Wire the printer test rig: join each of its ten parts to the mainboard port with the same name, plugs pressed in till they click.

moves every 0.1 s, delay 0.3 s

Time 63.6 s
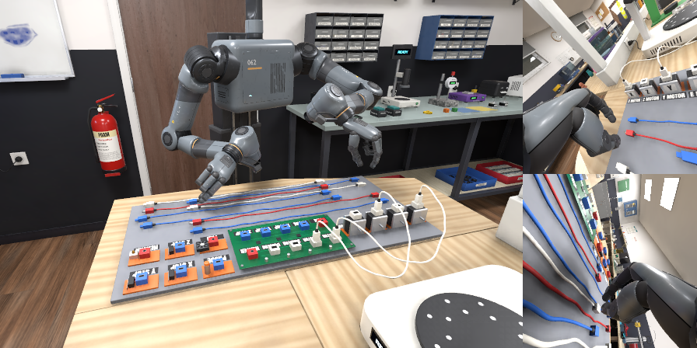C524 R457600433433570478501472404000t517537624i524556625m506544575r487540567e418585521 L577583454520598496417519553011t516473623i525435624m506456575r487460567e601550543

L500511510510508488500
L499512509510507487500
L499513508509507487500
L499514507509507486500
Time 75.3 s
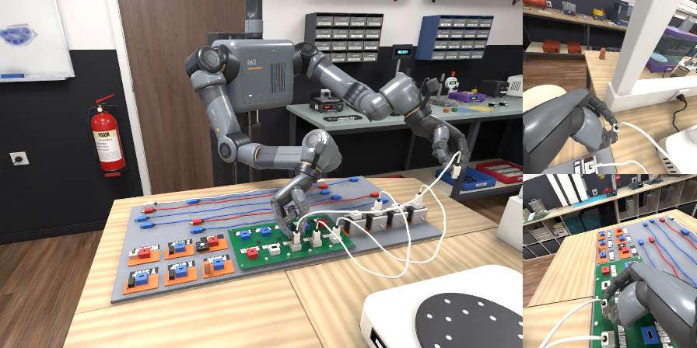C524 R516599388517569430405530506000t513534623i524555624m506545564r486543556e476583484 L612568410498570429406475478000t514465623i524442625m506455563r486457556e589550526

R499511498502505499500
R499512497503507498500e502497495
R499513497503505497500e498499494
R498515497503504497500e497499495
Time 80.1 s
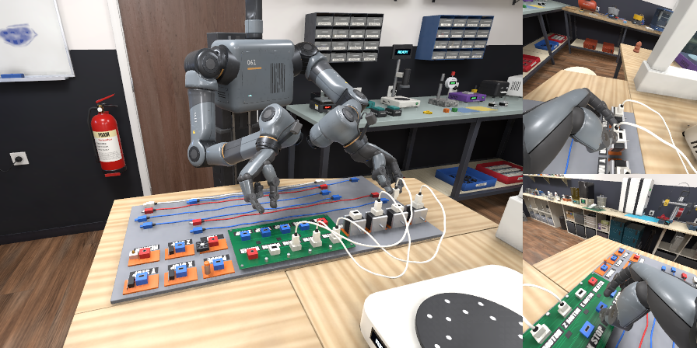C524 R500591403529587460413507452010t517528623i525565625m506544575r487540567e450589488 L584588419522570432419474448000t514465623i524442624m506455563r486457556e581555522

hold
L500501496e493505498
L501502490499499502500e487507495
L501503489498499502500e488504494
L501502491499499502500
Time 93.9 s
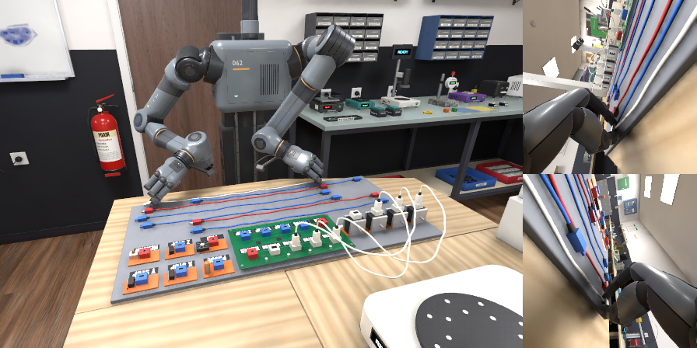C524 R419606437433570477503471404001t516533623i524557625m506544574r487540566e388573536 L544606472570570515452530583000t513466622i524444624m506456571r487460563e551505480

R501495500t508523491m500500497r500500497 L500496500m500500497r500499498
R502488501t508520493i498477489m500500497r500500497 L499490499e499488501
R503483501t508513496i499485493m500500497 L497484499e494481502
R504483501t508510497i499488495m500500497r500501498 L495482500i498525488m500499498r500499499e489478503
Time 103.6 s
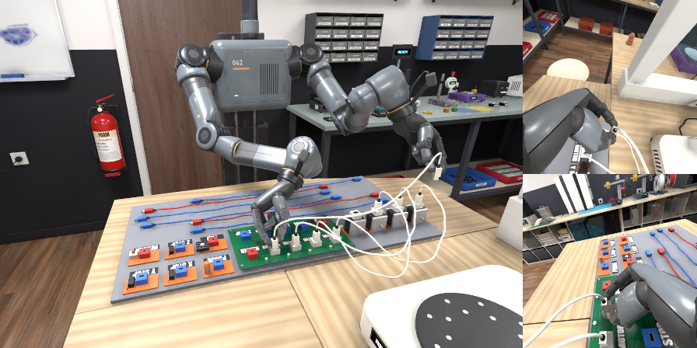C524 R504601384514570429402521502000t515534623i524556625m506545563r486543557e461573478 L599567406506569428425456452000t511466622i524445625m506455563r486457557e575565507

hold
L501501497
hold
R500510498
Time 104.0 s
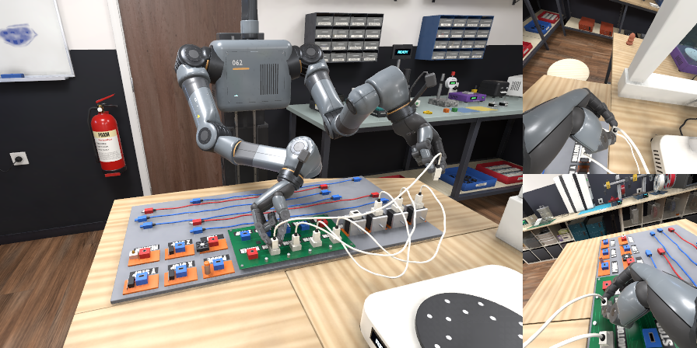C524 R504601384514570429402521502000t515534622i524556625m506545563r486543557e461573478 L599568406506569428425456451000t511466622i524445625m506455563r486457557e566568505

R500503499
R500499500t503515495i499485493
Rt501503499i500497499
Rt501499500i500501500
Rt501498500i500501500
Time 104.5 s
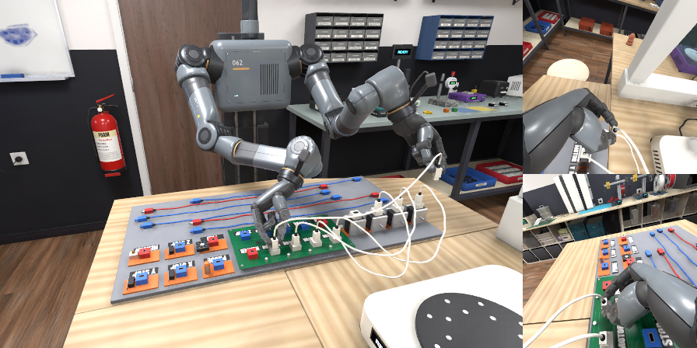C524 R504601384514570430402521502000t515534622i524556625m506545563r486543557e461573478 L599568406507569428425456451000t511466622i524445625m506455563r486457557e567568505

Rt500498500i500501500
Rt500498500i500502500
R500500500t501494500i501507499m500499503r500499503
Rt501495501m500500506r500499505
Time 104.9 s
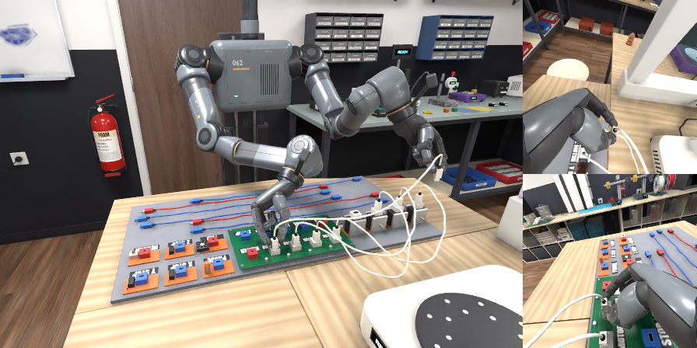C524 R504601384513571431402520502003t515532623i524558625m506545563r486543557e461573478 L599568405507569428425456451000t511466622i524445625m506455563r486457557e567568505

Rt501498501i500505500m500500506r500499505
Rm500500506r500499505
Rm500500505r500499505
Rt501501500m500499505r500499504
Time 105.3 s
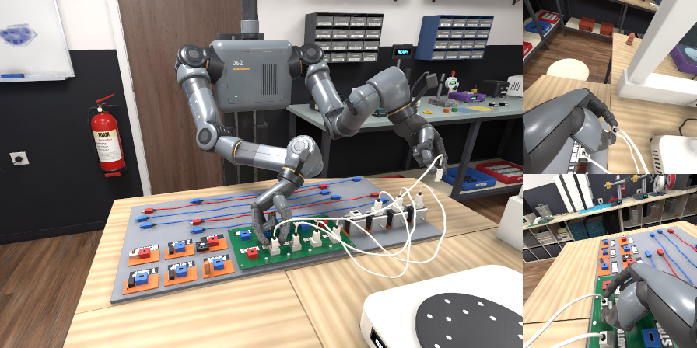C524 R504601384513571431402520502009t516528623i525562625m506545565r487542558e461573478 L599568405507569428425456451000t511466622i524445625m506455563r486457557e567568505

R500499501
R499498502
R498495506500499501500
R495489514501498501500
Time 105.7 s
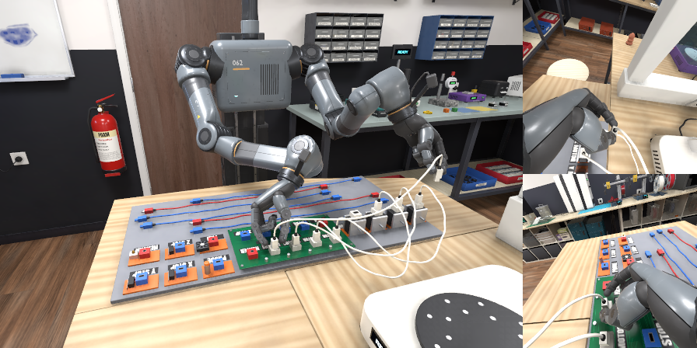C524 R504601384513571431402520502011t516527624i525566625m506544573r487541566e461573478 L599568405507569428425456451000t511466622i524445625m506455563r486457557e567568505

R492484519502495501500
R489486517503490503500
R488489512505486505500
R487491509506484507500
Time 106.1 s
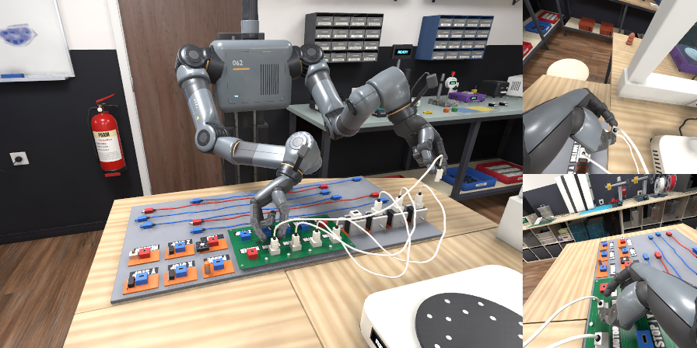C524 R504599386513571431402520501011t517527624i525566625m506544575r487540566e459575480 L599568405507569428425456451000t511466622i524445625m506455563r486457557e567568505

R487491509506484507500e474505501
R486492508506485507500
R485492507506485508500
R484493506506485508500
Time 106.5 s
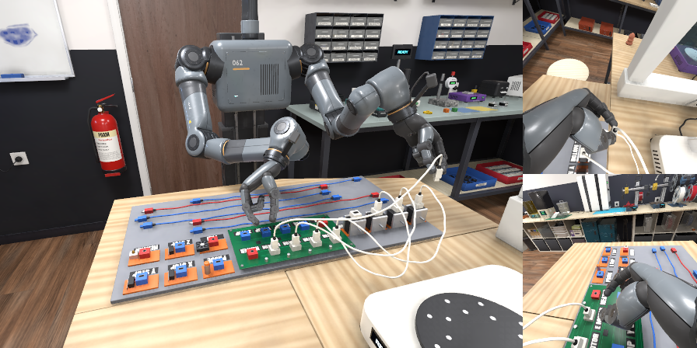C524 R498593394521577440402513482011t517527624i525566625m506544575r487540566e449579483 L599568405507569428425456451000t511466622i524445625m506455563r486457557e567568505

R483493504506486508500
R483494503507486509500
R484494503507486510500
R484494504506486510500
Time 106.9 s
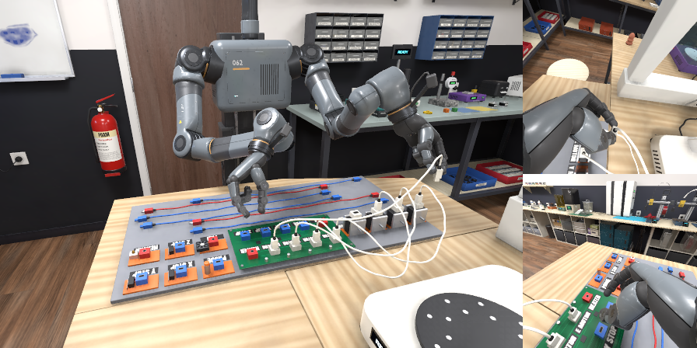C524 R493590397525584451407506463011t517527624i525566625m506544575r487540566e439580483 L599568405507569428425456451000t511466622i524445625m506455563r486457557e567568505

R484494504506487510500e480494495 L497500500
R484494504507488511500e482492493 L490502501500498500500
R484494503507488512500 L481504502500496499500
R484495503506489512500 L474505503501495499500
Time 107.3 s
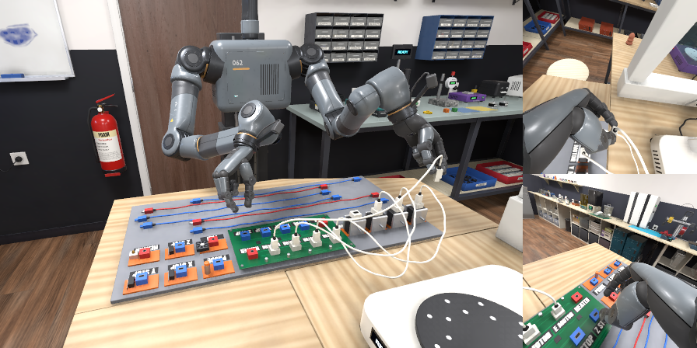C524 R485587399521592466419497442011t517527624i525566625m506544575r487540566e430579482 L599568405507569428425456451000t511466622i524445625m506455563r486457557e567568505

R485495504506489513500 L470506504501494500500
R486494504506489513500 L468507504501493500500
R485494504506490514500 L468508504501493499500
R485495504506491515500 L468507503501494499500
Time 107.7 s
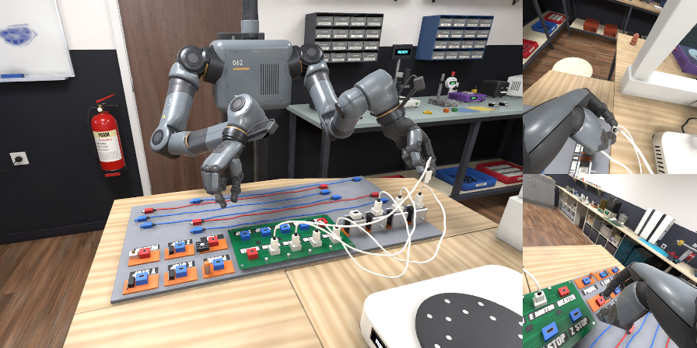C524 R477585401509597479432490428011t517527624i525566625m506544575r487540566e423576479 L592570406511569428427457447000t511466622i524445625m506455563r486457557e563570505

R486495504505492515500 L468508503501494500500
R486495505505492515500 L468508503501493500500
R486496505504493515500 L469509504501493499500e486499497
R487496505503493516500e502505504 L470512504501494500500e492498498
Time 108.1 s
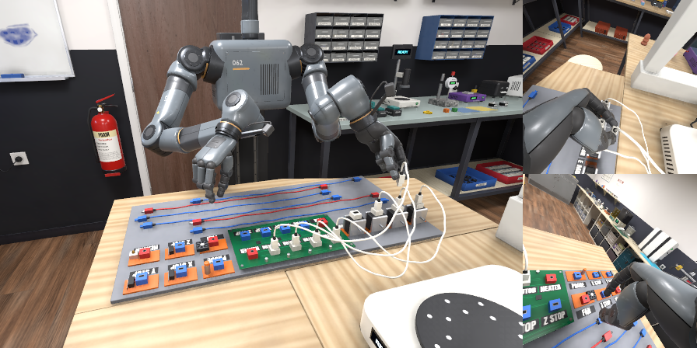C524 R471583403493599487445485418011t517527624i525566625m506544575r487540566e417572477 L580572408518570431431458440000t511466622i524445625m506455563r486457557e554571504

R487496506504494517500e515519515 L472516503501494500500e494498498
R487498507504495517500e514518515 L476518502501495500500e492499499
R487499507503495517500e505511511 L482519502501496500500e491501500
R487499507502495517500e500507509 L488517502e490503503
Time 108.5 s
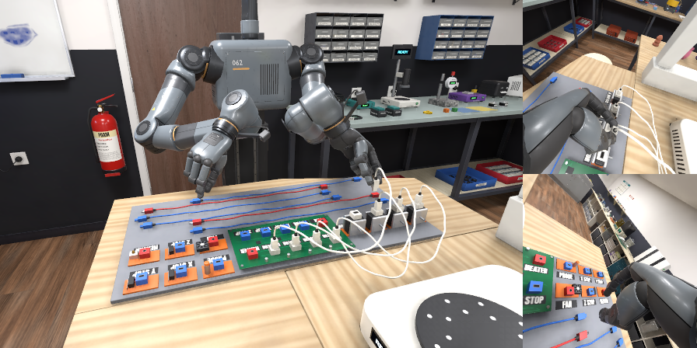C524 R463580406468594491462478410011t517527624i525566625m506544575r487540566e415570476 L564577409526571434438460432000t511466622i524445625m506455563r486457557e548571502

R487499507501496518500e497504508 L492513501e490504504
R487500508501496518500e493503507 L495510501e492503503
R489501508501497515500e492501505 L497507501e495503502
R494501504500499508500e495500502
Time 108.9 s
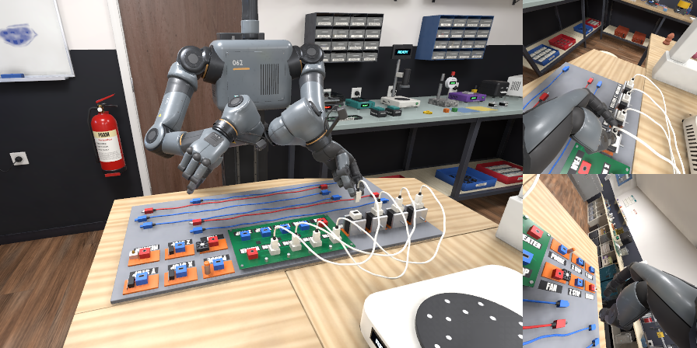C524 R456579409445583492475475407011t517527624i525566625m506544575r487540566e418576481 L556585410531571437442461428000t511466622i524445625m506455563r486457557e544571503

Re499500501
hold
hold
L502501495
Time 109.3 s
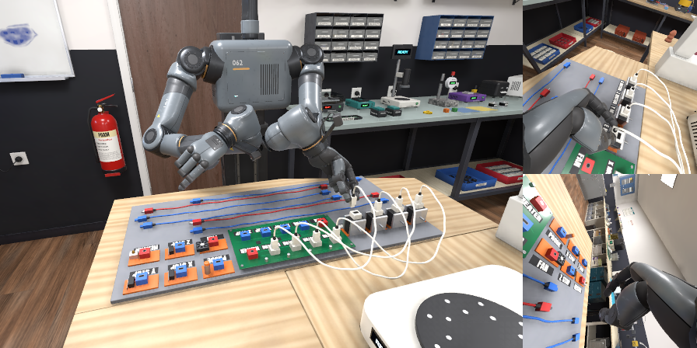C524 R451579412430570490484471405011t517527624i525566625m506544575r487540566e416577483 L554588411530571437442461428000t511466622i524445625m506455563r486457557e541572504

L503502491500501501500
L503502491
L503502493501501501500
L502502496
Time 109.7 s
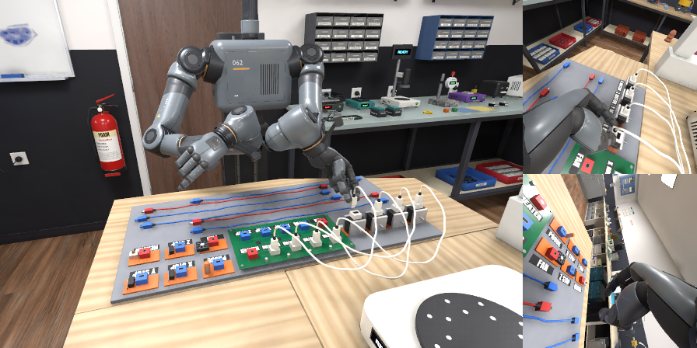C524 R451579412430570491484471405011t517527624i525566625m506544575r487540566e416577484 L555589410530571437442461428000t511466622i524445625m506455563r486457557e541571503

L501503499
L500504500t510476491i498524487
L500506500
L501507499500499501500
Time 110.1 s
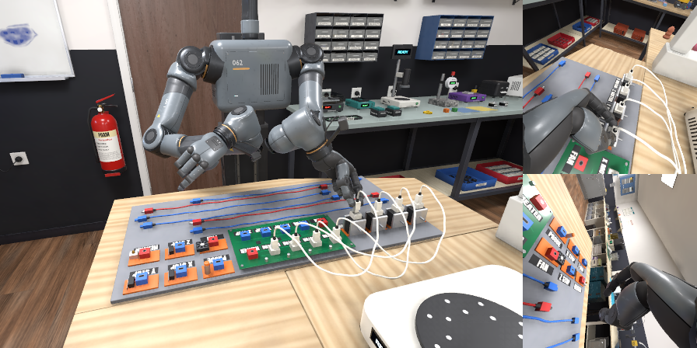C524 R451579412430570491484471405011t517527624i525566625m506544575r487540566e416577484 L556590407528572437442461429000t511466622i524446625m506455563r486457557e542570501

L502509499500499502500
L502509499500499502500
hold
hold
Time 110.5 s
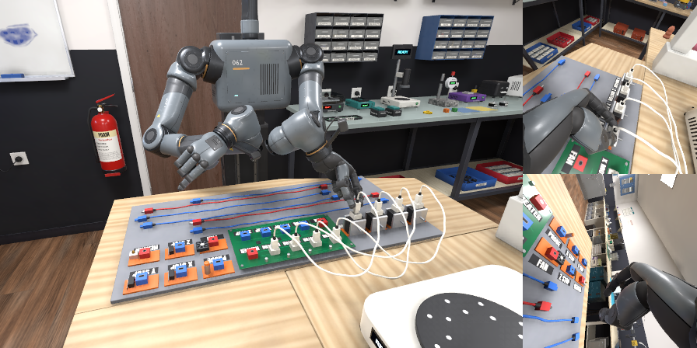C524 R451579412430570490484471406011t517527624i525566625m506544575r487540566e416577484 L556591407528572436442460429000t512466623i524446624m506455563r486457557e542570502

L501500501
L500493504
L499493507e504503503
L497496510e505505505
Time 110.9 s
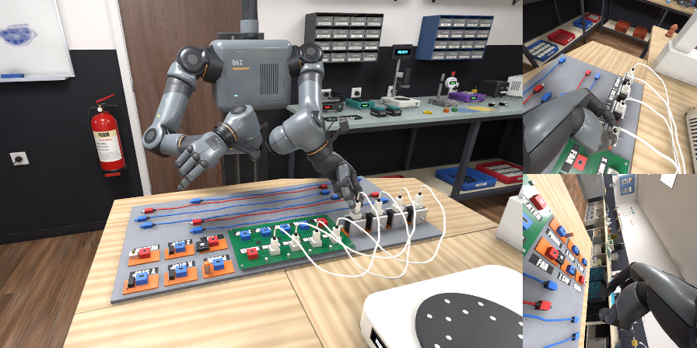C524 R451579412430570490484471406011t517527624i525566625m506544575r487540566e416577484 L556591407528571436443458429000t512467623i524446624m506455563r486457557e541570502

L498498508
hold
hold
hold
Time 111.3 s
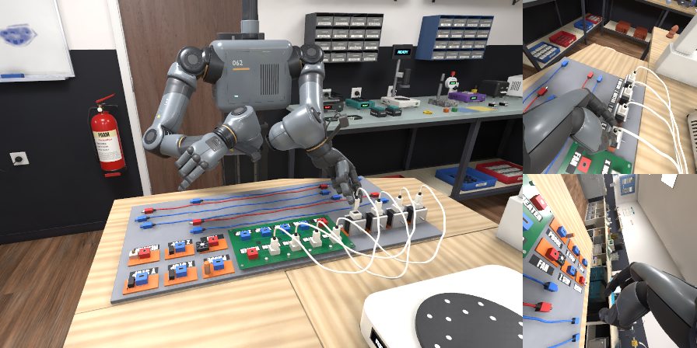C524 R451579412430570491484472405011t517527624i525566625m506544575r487540566e416577484 L555589409528572437443459428000t512467623i524446624m506455563r486457557e543572503

hold
L501501494501505499500e507498498
L502503489502509498500e514495496
L502504491501506498500e511497497
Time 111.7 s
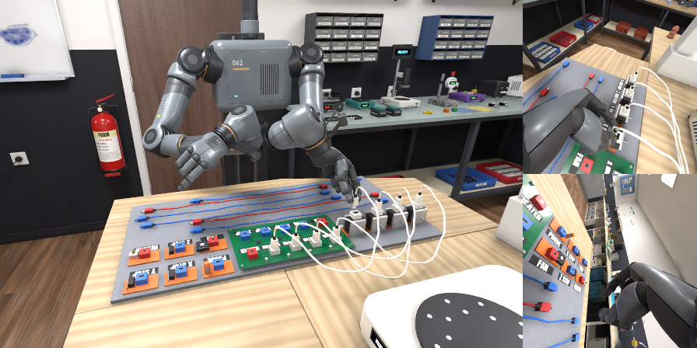C524 R451579412430570491484471405011t517527624i525566625m506544575r487540566e416577484 L555589410528572437444459428000t512467623i524446624m506455563r486457557e543572503

L501504497t508475490i498522488
L500504500
L500505500
L501508500500500502500
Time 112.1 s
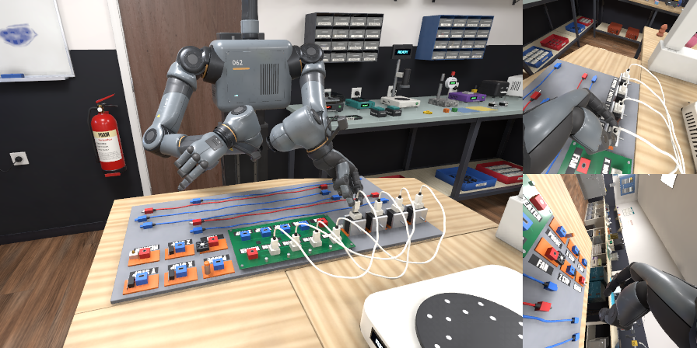C524 R451579412430570491484471405011t517527624i525566625m506544575r487540566e416577484 L556590407524573436437462433000t512467623i524446624m506455563r486457557e547570502

L502509499
L501509499500499502500
hold
hold
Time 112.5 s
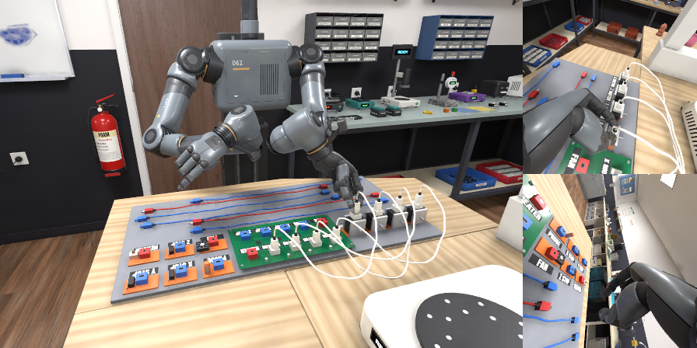C524 R451579412430570490484471406011t517527624i525566625m506544575r487540566e416577484 L556591407524572435437460433000t511467622i524446624m506455563r486457557e547571502

hold
L501499501
L500493504
L499493507501500500500
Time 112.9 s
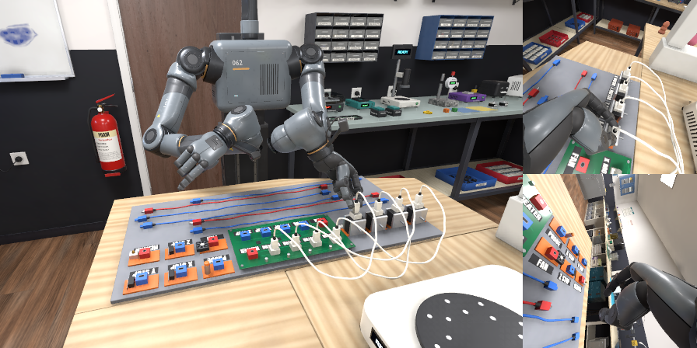C524 R451579412430570490484471406011t517527624i525566625m506544575r487540566e416577484 L556591407523572434438459433000t511467622i524447624m506455563r486457557e547571503

L497495510e503503505
L497497508
hold
L500501500
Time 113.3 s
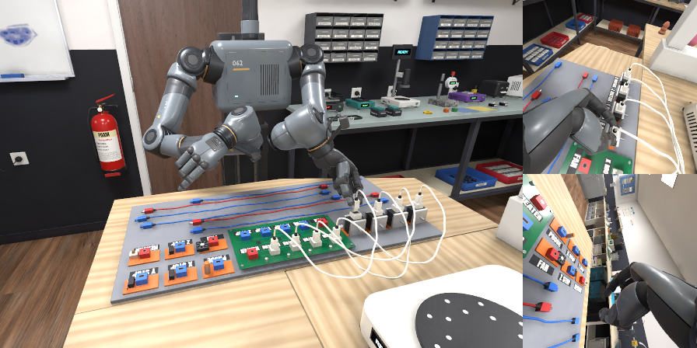C524 R451579411430570491484472405011t517527624i525566625m506544575r487540566e416577483 L556589408523573435438459433000t511467622i524446624m506455563r486457557e547572503

hold
hold
L500499501
L500499500
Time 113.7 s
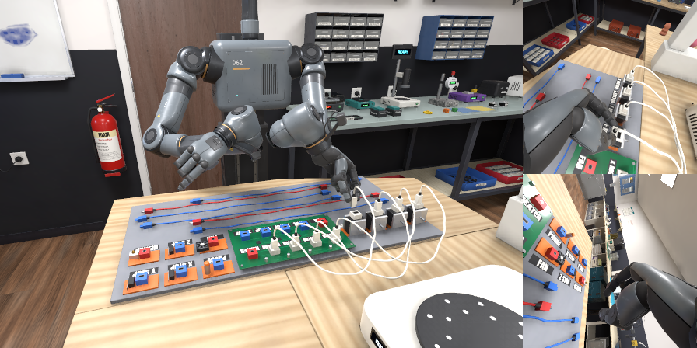C524 R451579412430570491484471405011t517527624i525566625m506544575r487540566e416577484 L555589410523573435438460433000t511467622i524446624m506455563r486457557e547572504

L502501493502499501500
L504503487503498502500
L503504490502499501500
L501503496
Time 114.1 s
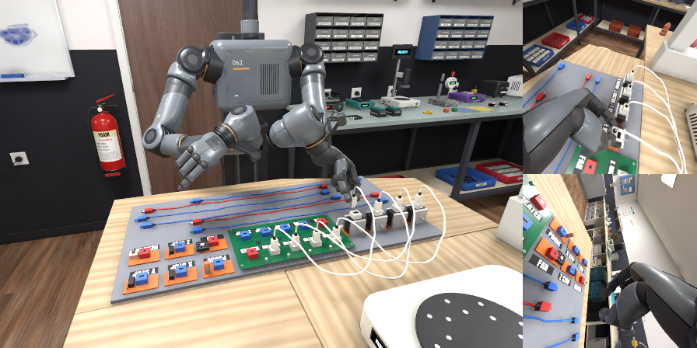C524 R451579412430570491484471406011t517527624i525566625m506544575r487540566e416577484 L555589410523573435438460432000t511467622i524446624m506455563r486457557e547572504

L500503500
L500505501
L501507500500500501500
L502508499500499502500
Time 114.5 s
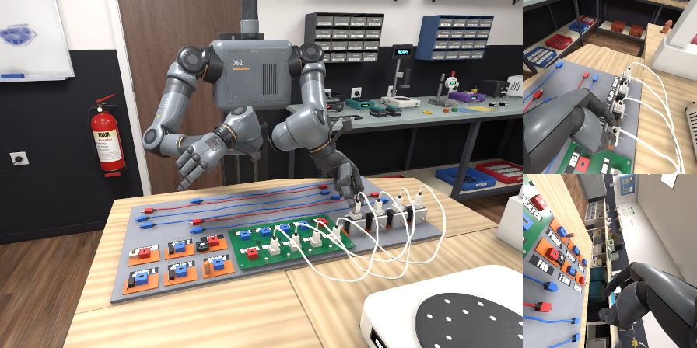C524 R451579411430570491484472405011t517527624i525566625m506544575r487540566e416577484 L556590406523575438440461430000t511467622i524446624m506455563r486457557e546569501

L502508499500499502500
hold
Li498521490
hold
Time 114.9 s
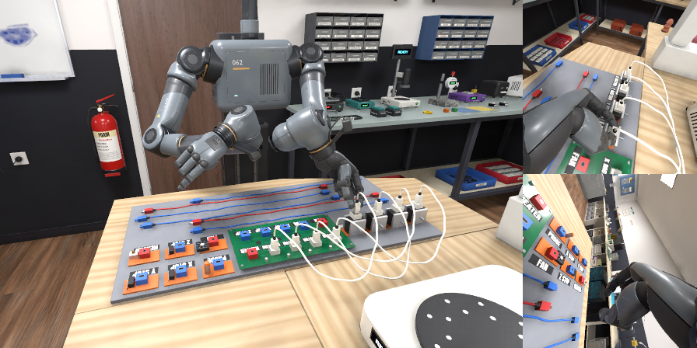C524 R451579412430570490484471406011t517527624i525566625m506544575r487540566e416577484 L556591407523574437441459430000t511467622i524447624m506455563r486457557e546569501

L501506499
L501499501
L500493504e504500500
L499493507t510474490i498522489
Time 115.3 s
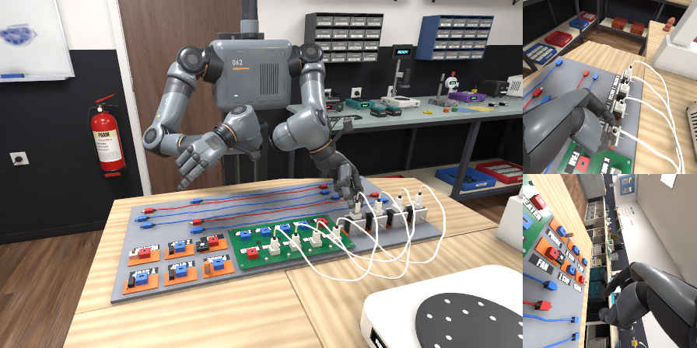C524 R451579412430570490484471406011t517527624i525566625m506544575r487540566e416577484 L556591407522574437441459431000t511467622i524447624m506455563r486457557e546570501

L497495510
L498498508
L499500503
hold
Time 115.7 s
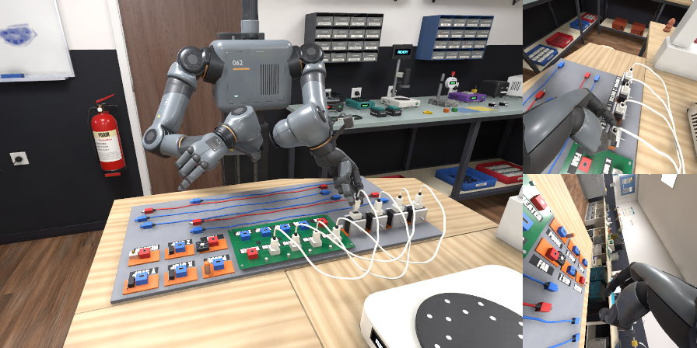C524 R451579411430570491484472405011t517527624i525566625m506544575r487540566e416577484 L556589408522575438441459430000t511466622i524446625m506455563r486457557e547570502

hold
hold
L500501493499498496500
L500503487499497493500e486493492
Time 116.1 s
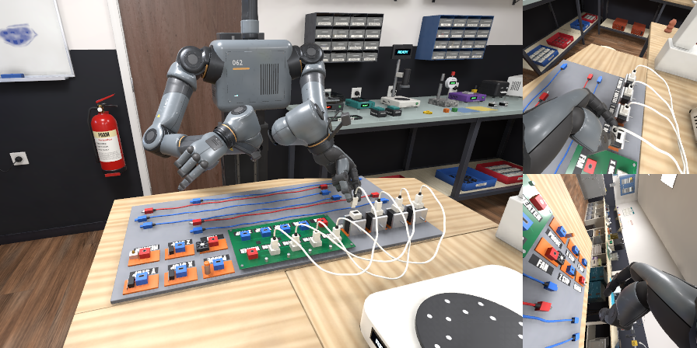C524 R451579412430570491484471406011t517527624i525566625m506544575r487540566e416577484 L555588410522575438441459430000t511466622i524445625m506455563r486457557e547571503

L500504490499498495500e485496495
L500504496e493500500
L501504500e497501502
L501505501
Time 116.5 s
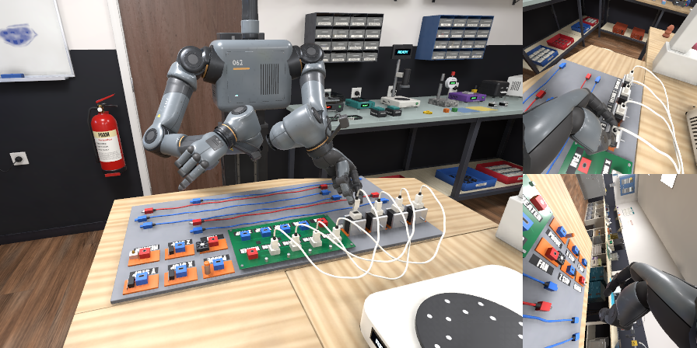C524 R451579412430570490484471406011t517527624i525566625m506544575r487540566e416577484 L556589407528573438441462429000t511466622i524445625m506455563r486457557e544569501

L501507500500500501500
L501509499500499502500t509476491i498523488
L501509499
hold
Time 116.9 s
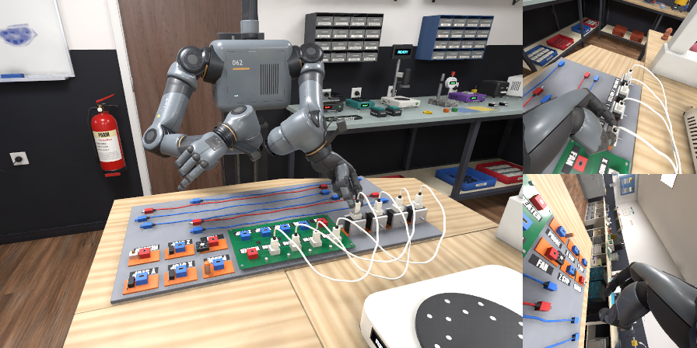C524 R451579412430570490484471406011t517527624i525566625m506544575r487540566e416577484 L556590406529572437441462429000t512466622i524445625m506455563r486457557e542569501

hold
L500506499501501499500
L499505500500502497500
L500507500500503498500
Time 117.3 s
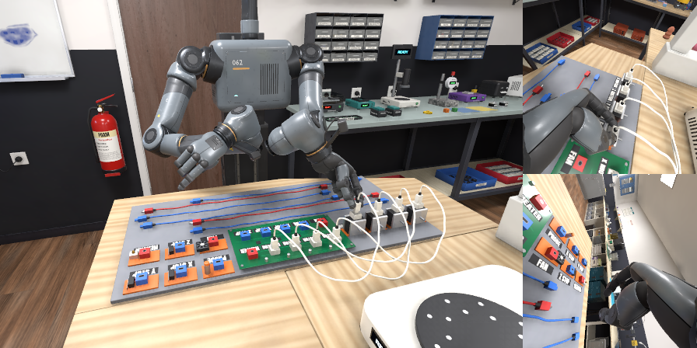C524 R451579412430570490484471406011t517527624i525566625m506544575r487540566e416577484 L556591406529572437442461429000t512466622i524446625m506455563r486457557e542569501

L501508499500504500500
L501509498500498501500e493500501
L501509498501493501500e479496497
L500510498502497501500e484498499
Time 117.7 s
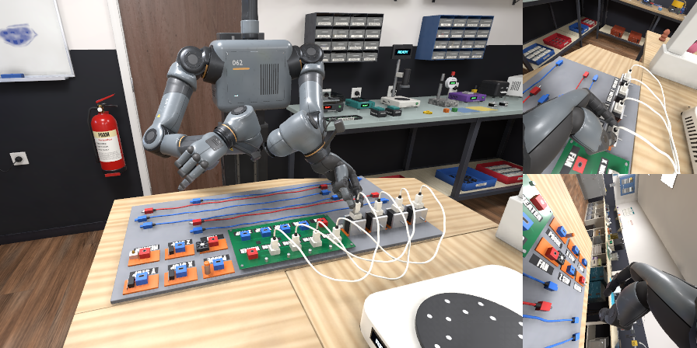C524 R451579412430570491484471406011t517527624i525566625m506544575r487540566e416577484 L556591406530570435439462430000t512466622i524446625m506455563r486457557e543571502

L500510499502502501500e498503503
Le503503503
L502509498501501501500
hold
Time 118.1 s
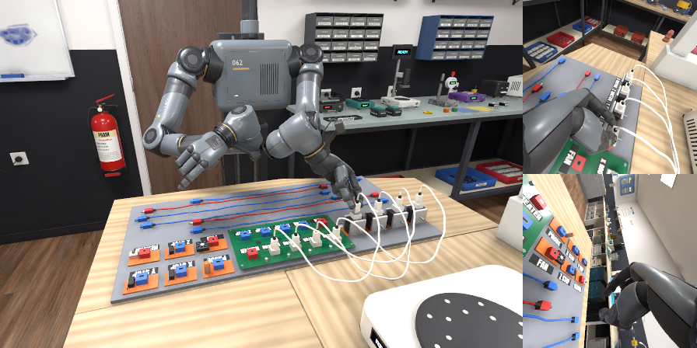C524 R451579412430570490484471406011t517527624i525566625m506544575r487540566e416577484 L556591406531570436441461429000t512466622i524446625m506455563r486457557e538570502

L501509498
hold
hold
L502509498502501502500
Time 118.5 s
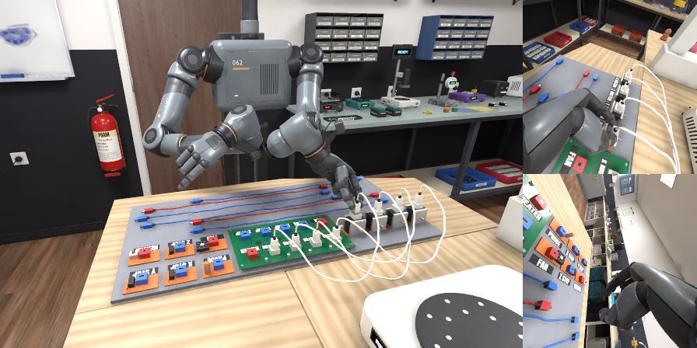C524 R451579412430570490484471406011t517527624i525566625m506544575r487540566e416577484 L556591407530570435440461430000t512466622i524446625m506455563r486457557e538571503

L502511497503502502500e506500499
L502514497503501502500e508499499
L502516497502500502500t507476491i498523487e507500500
L502515498e505500500
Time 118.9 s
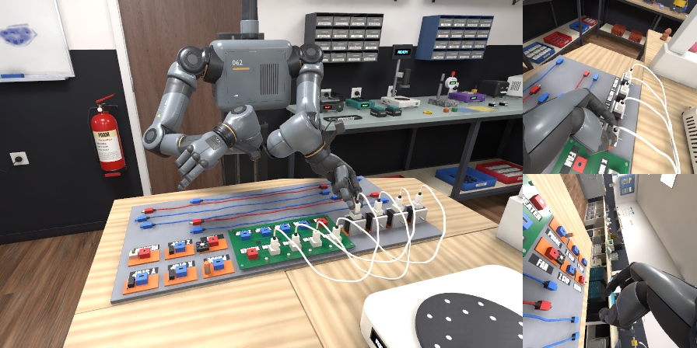C524 R451579412430570490484471406011t517527624i525566625m506544575r487540566e416577484 L556591407529570435440461430000t512467622i524446625m506455563r486457557e539571503

L501510497e505499499
hold
hold
hold
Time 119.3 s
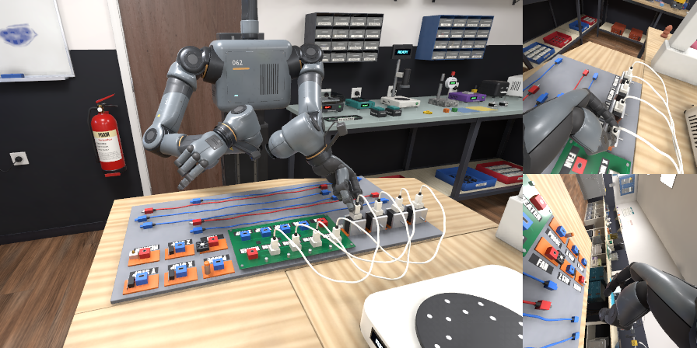C524 R451579412430570490484471406011t517527624i525566625m506544575r487540566e416577484 L556593407528571435440460431000t511467622i524447624m506455563r486457557e542571503

L501508498
L501508498501500503500
L502509498501499504500
L501510498501498504500
L502512497501497504500e491499499
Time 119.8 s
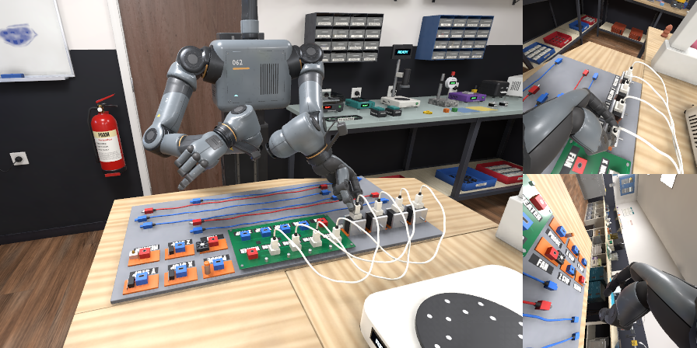C524 R451579412430570490484471406011t517527624i525566625m506544575r487540566e416577484 L556593406528571436440460430000t511467622i524447624m506455563r486457557e542571502

L502513497501497503500e489500500
L501513497502501499500e499501501
L500513497503504496500e508502501
L500512497503504497500e507501501
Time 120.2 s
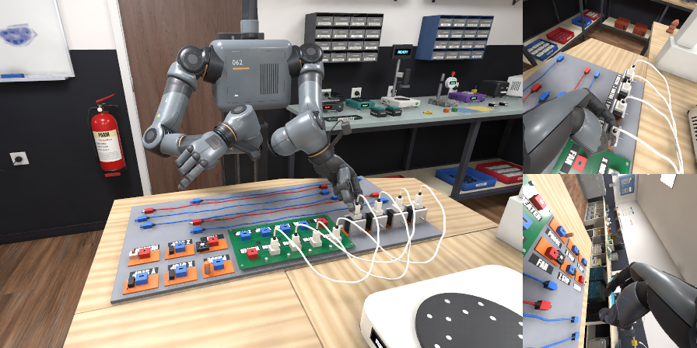C524 R451579412430570490484471406011t517527624i525566625m506544575r487540566e416577484 L556593406526572436443457430000t510467622i524448623m506455563r486457557e541570502

L500512497
hold
hold
R501501495 L500505499e504500499
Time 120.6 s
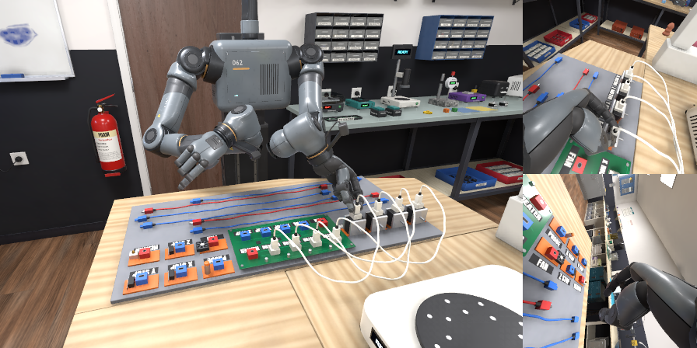C524 R451579412430570490484471406011t517527624i525566625m506544575r487540566e416577484 L556593407527571435441459430000t510468622i524448623m506455563r486457557e542571503

R502501494e505503502 L500500500t507481494i499516492e507499499
Re505504503 L500499500t502493499i499506498e505499499
R500501499 Lt500501500i500499500
hold
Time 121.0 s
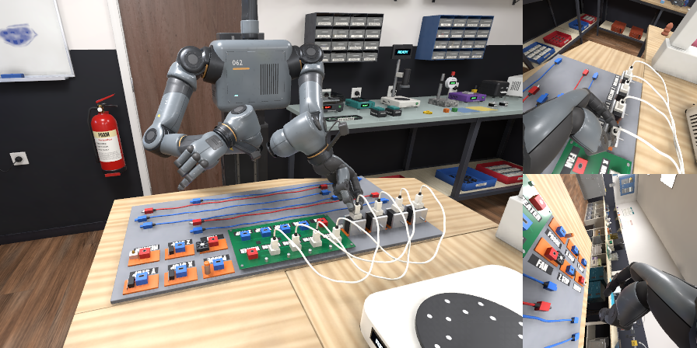C524 R451579411430570490484471406011t517527624i525566625m506544575r487540566e416577483 L556593407526572436440460431000t510468622i524448623m506455563r486457557e543571503

Lt501502499i500499499
R500500500 Lt501502500i500499500
Lt502505500i501493500m500500502r500501501
Lt504504501i501490501m500501506r500501505
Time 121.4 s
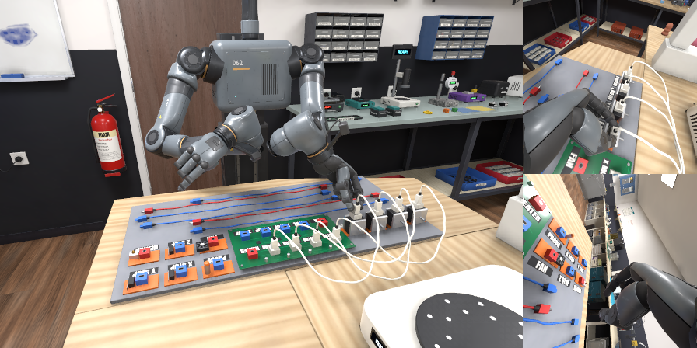C524 R451579411430570491484471406011t517527624i525566625m506544575r487540566e417578484 L556592407526573436440461430003t510469623i524445624m506455563r486457557e544571502

Lt505502501i501491501m500502507r500503507
Lt504499501i500496501m500501507r500502507
Lm500500506r500501505
hold
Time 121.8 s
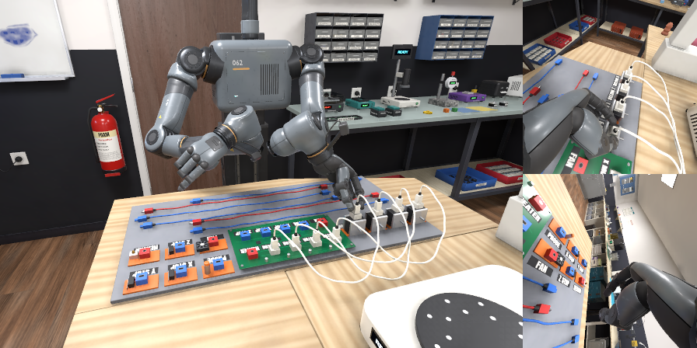C524 R451579411430570491484471406011t517527624i525566625m506544575r487540566e417578484 L556592407526573437440461430010t513474623i525437624m506456567r487458560e544571502

Lt502499500
L500499502
L500497505
L499490512500501500500t501498500e510505506
